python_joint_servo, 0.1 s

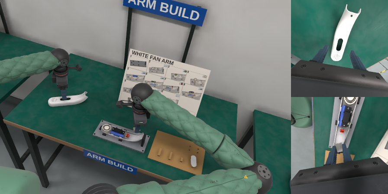R joints -41 77 49 136 88 -102 -36, 449 -521 108, -1 0 -100, 96 -30 0, 19. L joints 93 -1 -97 72 95 -84 153, 804 -272 73, 0 0 -100, -99 16 0, 70. Torso joints 558. Base. Camera -143 -172 964, 61 -38 -69, -41 -90 13
right.servo_j([-0.716, 1.347, 0.852, 2.373, 1.530, -1.781, -0.633])
right.gripper.move(0.019)
left.servo_j([1.629, -0.018, -1.692, 1.251, 1.661, -1.469, 2.668])
left.gripper.move(0.070)
torso.move(0.558)
base.move(0.000, 0.000, 0.000)

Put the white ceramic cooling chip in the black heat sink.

right.servo_j([-0.707, 1.450, 0.788, 2.360, 1.546, -1.690, -0.392])
right.gripper.move(0.000)
left.servo_j([1.629, -0.018, -1.692, 1.252, 1.661, -1.468, 2.669])
